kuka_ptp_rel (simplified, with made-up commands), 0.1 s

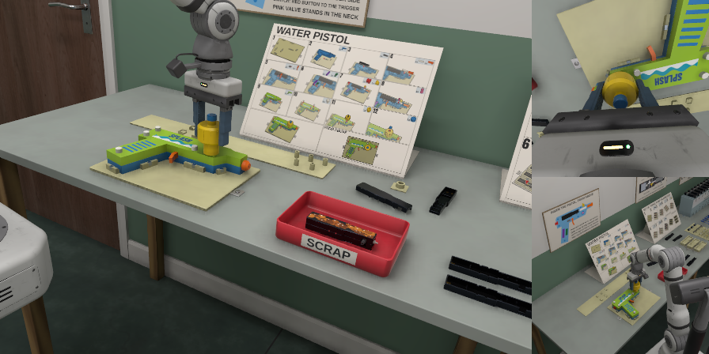R joints 18 18 113 0 49 164, 499 -144 76, 0 0 -100, 4 100 0, 56. Torso joints 384. Base. Camera -129 -692 397, 75 49 -44, 57 -82 8

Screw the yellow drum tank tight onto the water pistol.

GRIP(43.9)
